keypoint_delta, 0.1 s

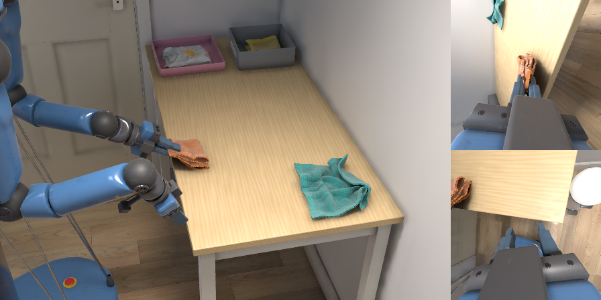R -128 1022 1111, 29 87 40, 49 23 -84, 50. L -153 1032 1389, 83 53 18, -52 85 -11, 12. Base. Camera 1093, 0 60 80, 100 0 0

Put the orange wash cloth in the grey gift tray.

R500500500 L511468504498502498495510498 B500500500
